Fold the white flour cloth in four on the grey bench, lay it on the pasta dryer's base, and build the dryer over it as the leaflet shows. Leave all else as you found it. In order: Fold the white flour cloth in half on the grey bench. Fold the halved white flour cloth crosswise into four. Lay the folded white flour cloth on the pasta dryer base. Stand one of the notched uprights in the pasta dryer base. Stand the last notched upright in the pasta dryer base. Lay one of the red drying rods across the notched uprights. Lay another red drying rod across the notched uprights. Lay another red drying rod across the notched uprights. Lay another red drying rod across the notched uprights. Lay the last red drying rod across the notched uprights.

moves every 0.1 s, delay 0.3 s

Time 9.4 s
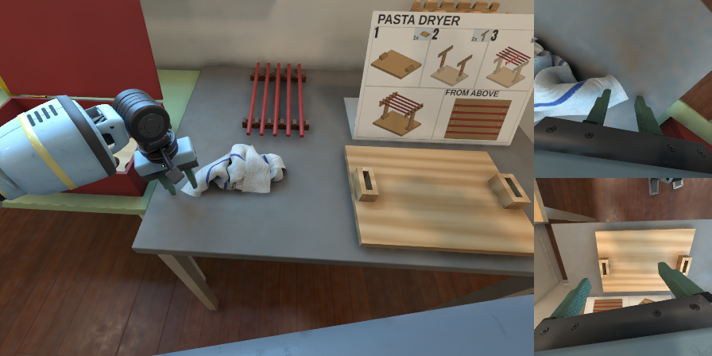C553 R617566314501600500401501486110e648527245 L454628339507600502406507466040e400566281 E492553

hold
hold
L500504500500500499460
hold
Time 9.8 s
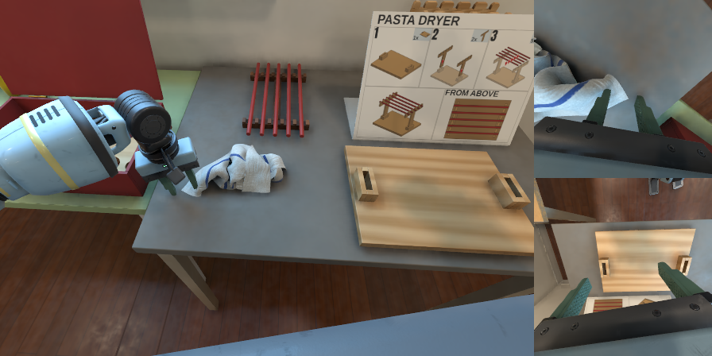C553 R617566314501600500401501486110e648527245 L454628339506600502406506467040e400566281 E492553

L503503501
hold
hold
L499504499
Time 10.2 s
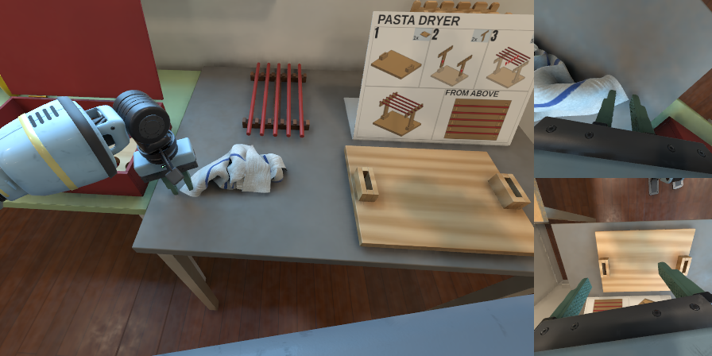C553 R617566314501600500401501486110e648527245 L454628339506600502406507467009e401566281 E492553

hold
hold
hold
hold
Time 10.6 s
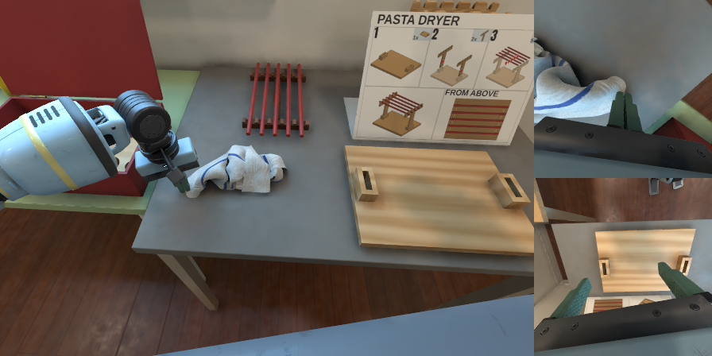C553 R617566314501600500401501486110e648527245 L455628340507600503406508467002e400566281 E492553

hold
R500502502501499500500
R500504505502496500500
R500507508503493499500e500502502
R500509511505491499500e501503499
R499511513507489499500e501506500
R498513517508486498500e502509500
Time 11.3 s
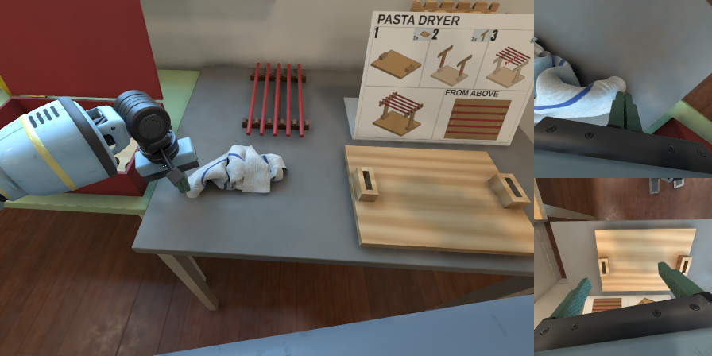C553 R617567315501600502402501482110e648528246 L455628340507600503406508467002e400566281 E492553

R497515520510482497500e501509502
R496517522511479496500
R494516524512477495500
R492517526513474493500
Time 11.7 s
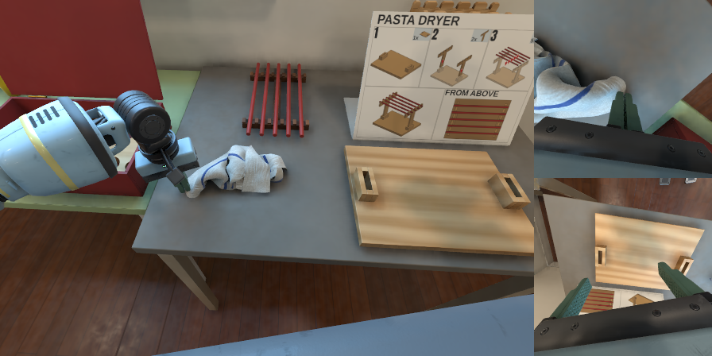C553 R617573321502599513407507464110e649531246 L455628340507600503406508467002e400566281 E492553

R489517528515471492500
R485515529516469491500e501516503
R480512529517467489500
R476510529519466487500
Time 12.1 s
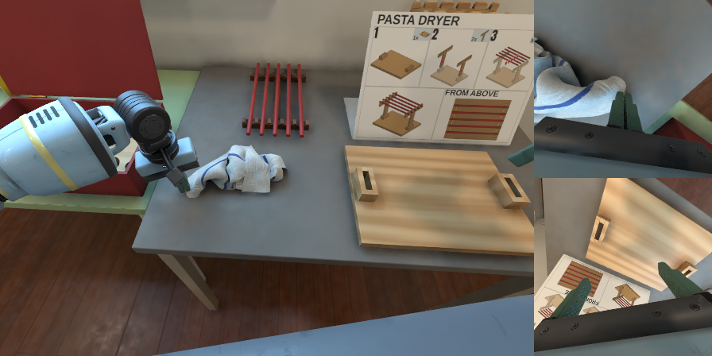C553 R614580332503595532427524436110e649537247 L455628340507600503406508467002e400566281 E492553

R471508529522464486500
R465504529524462484500e499516505
R459499528526462483500e497518509
R454494526529462483500
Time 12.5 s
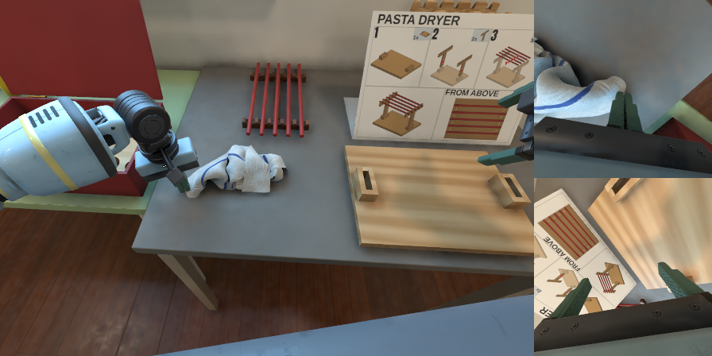C553 R605585344497583555472552420110e649545249 L455628339507600503406508467002e400566281 E492553

R452491520531465485500
R453489513530468487500e496514507
R454489508529471488500e496511508
R457490502527474490500
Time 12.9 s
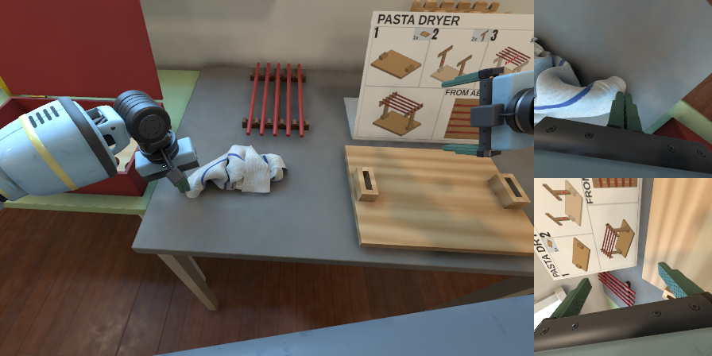C553 R587584355477560577529580447110e648554253 L455628340507600503406508467002e400566281 E492553

R460493496525475492500
R462495492524477493500
R465496488523479494500
R467498484521480495500
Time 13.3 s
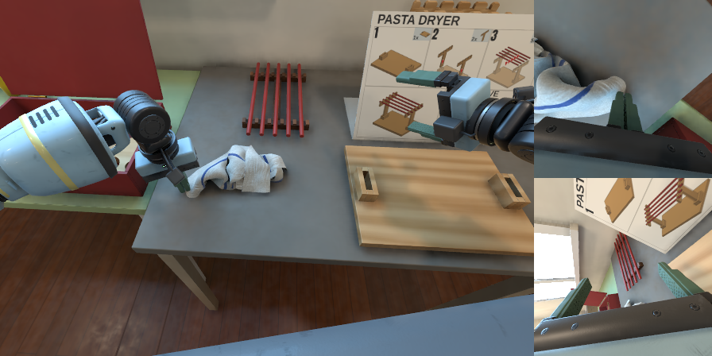C553 R568580358450532581556583501110e646559256 L455628340507600503406508467002e400566281 E492553

R470499481519481496500
R473500480517482497500
R476502480516484497500
R479502480514486498500
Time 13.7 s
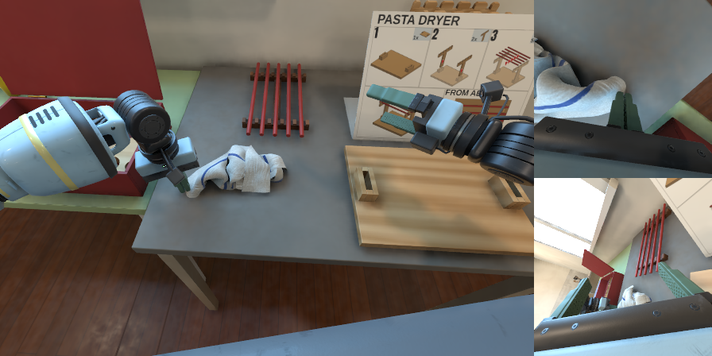C553 R552579352428513568555570545110e644563259 L455628340507600503406508467002e400566281 E492553

R482503481512488498500
R486503483510490498500
R490502486508492499500
R493502489506494500500
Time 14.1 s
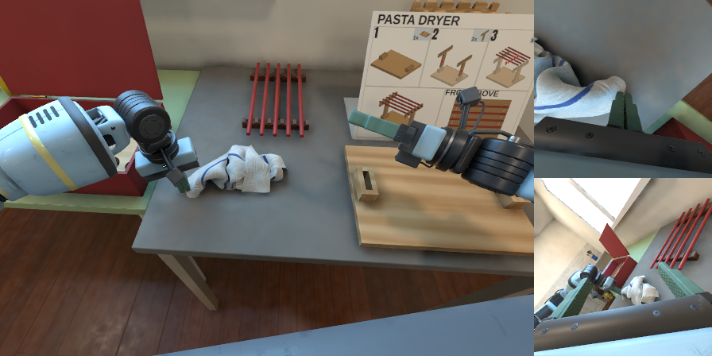C553 R542579343415502552545555571110e643565261 L455628340507600503406508467002e400566281 E492553

R495502494504496500500
R497501498
R499500499500499500500
hold
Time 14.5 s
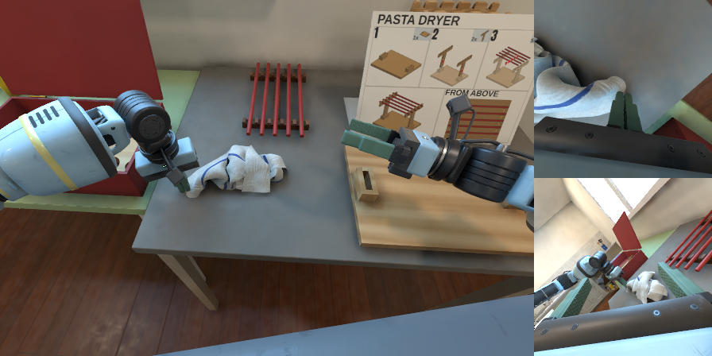C553 R538580337409498542537545581110e642567261 L455628340507600503406508467002e400566281 E492553

hold
R500500501
R497501500502498498460 L499495499500500501500
R492504498506495496460 L499478499501500503500
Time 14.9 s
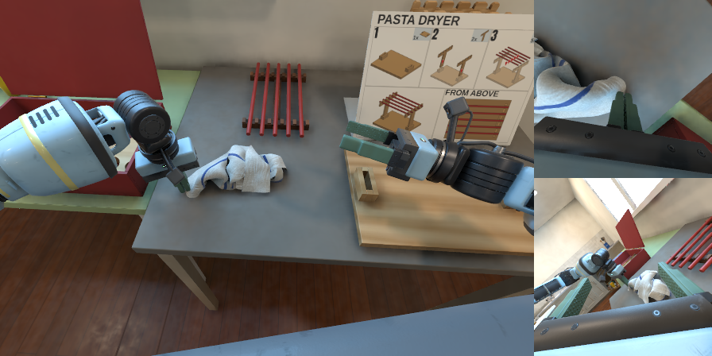C553 R538580337409498541536545582110e642567261 L455628340507600503406508467002e400566281 E492553

R490504497507493495460 L501462501503504503500
R491504497507493495460 L504456501504511503500
R493504498506495496467 L505459500504520502500
R494503498504496497500 L506462500505528502500e497479502
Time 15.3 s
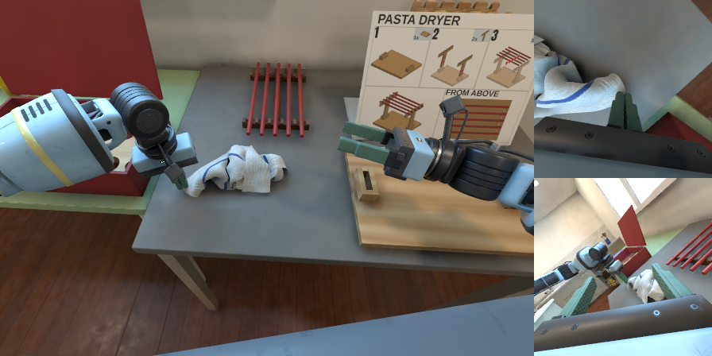C553 R535582336406500535532537587078e641567264 L455619339504600505405506469001e399562281 E492553

R496502499502497498500 L506464501506532502500e496478501
R497502499502498498500 L507463501507534502500
R497501499503498498500 L507463500506534502500
R496501499503498498500 L507462500506534502500
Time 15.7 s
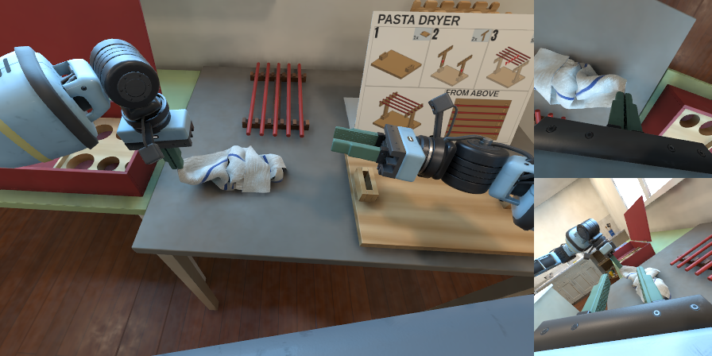C553 R533583335404502529528530591045e640566267 L457602339504599512400503508001e398553282 E492553

R496502499502498498500 L508463500506534502500
R497502499502498498500 L508462501507534501500
R497501499502497498500 L508463500507534502500e499482499
R497502499502497498500 L508462500507534502500e501481500
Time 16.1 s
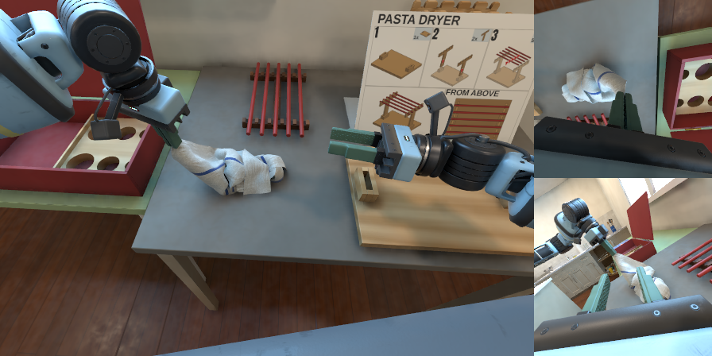C553 R531583335404504526526526593045e639566268 L460586339509598518417497555001e397546282 E492553

R497502499503498499500 L508462500507534503500e502481500
R497502499503498499500 L508463500509533506500
R497501499502498498500 L508463500511532507500
R497501499502498498500 L507463501511532507500
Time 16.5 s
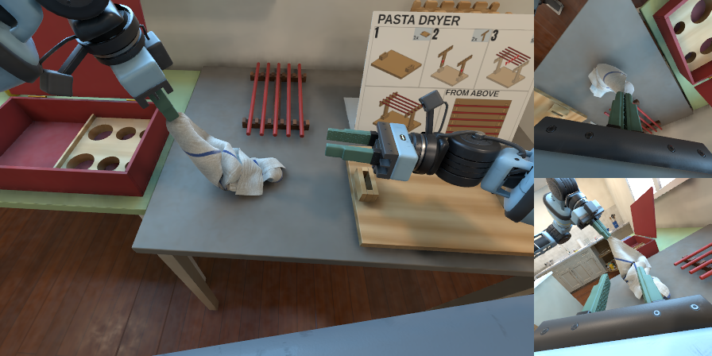C553 R530584334403506523524522595045e638566270 L464569339516596522454487588001e397538282 E492553

R496502499503497498500 L506462501511532508500
R496502499503497498500 L507463501511532508500
R497502499502498498500 L508463500511532508500
R498502499502498498500 L508462500511532507500
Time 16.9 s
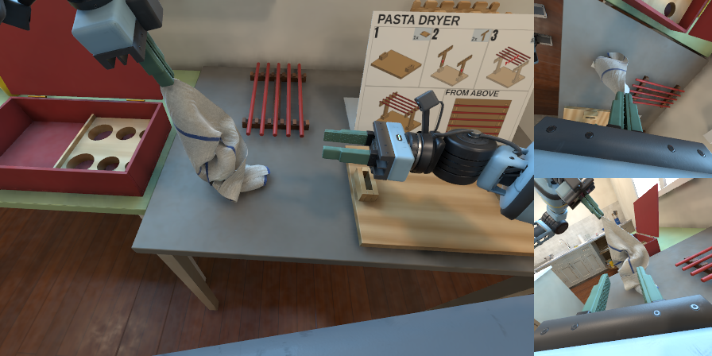C553 R529585334402508520521518596045e637566271 L467553339517594530502469595001e399531282 E492553

R497501499502498498500 L508462500511532507500e505482498
R497502499502498498500 L507462500511532508500
R496502499503497498500 L506459500511530508500
R495503498504496498500 L506455500512527507500
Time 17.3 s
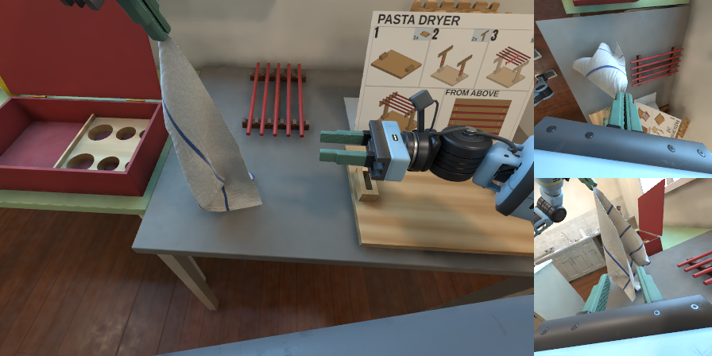C553 R527586333402510517518514597045e636566273 L470537339523591535548458577001e402524282 E492553

R493503498505495497500 L505450500512524505500
R492504497506494495500 L502445500513521504500
R493504498506495495500 L501449501512516503500e509476493
R495503498505496497500 L500460501509512503500
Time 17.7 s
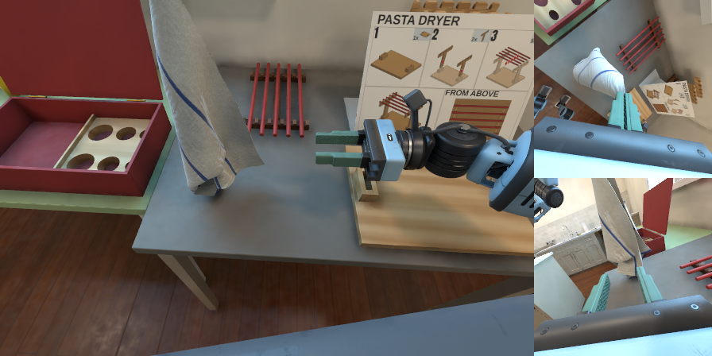C553 R525587333401513512513508599045e635566275 L473517339529587540578454543001e406516281 E492553

R497502499503497498500 L500475500506508502500
L500490500
hold
hold
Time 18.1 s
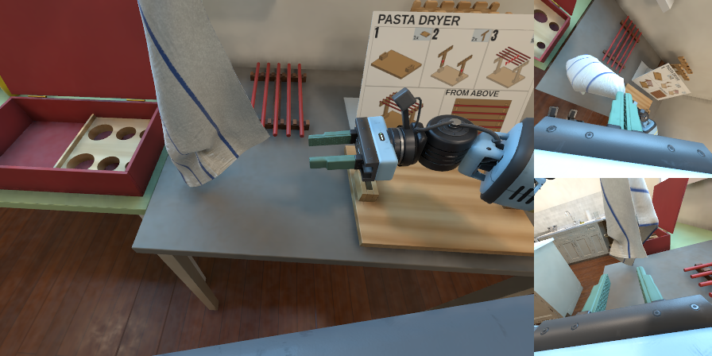C553 R523588332402517506506500600045e633566278 L473500339534582546586453520001e410507279 E492553

hold
hold
hold
L500500500
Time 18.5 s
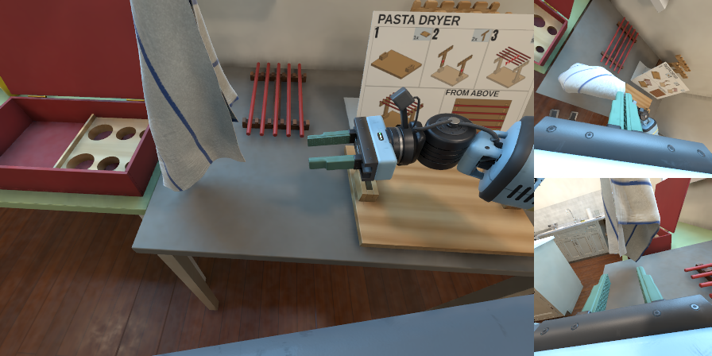C553 R523588332402518506506500600045e633566278 L473499339534582546586453520001e410507279 E492553

hold
hold
hold
hold
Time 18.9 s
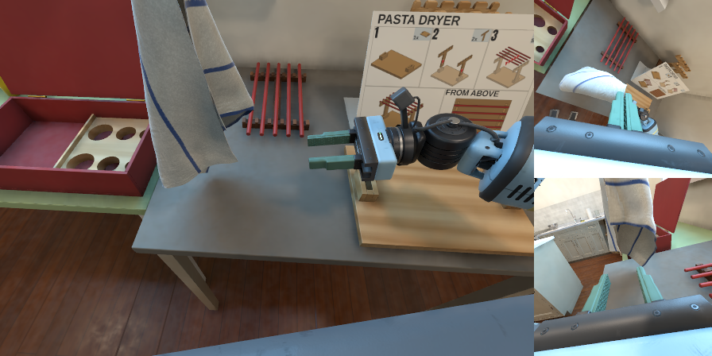C553 R523588332402518506506500600045e633565278 L473499339534582546586453520001e410507279 E492553

hold
hold
hold
hold
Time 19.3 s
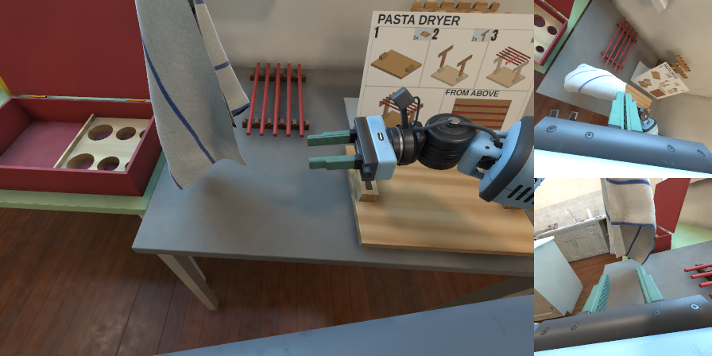C553 R523588332402518506506500600045e633565278 L473499339534582546586453520001e410507279 E492553

hold
hold
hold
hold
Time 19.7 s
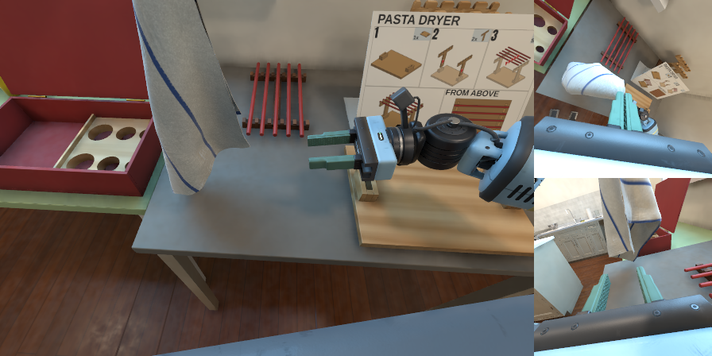C553 R523588332402518506506500600045e633566278 L473499339534582546586453520001e410507279 E492553

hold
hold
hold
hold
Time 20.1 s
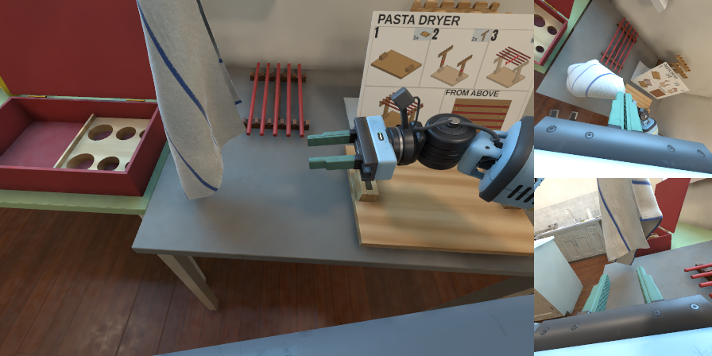C553 R523588332402518506506500600045e633566278 L473499339534582546586453520001e410507279 E492553

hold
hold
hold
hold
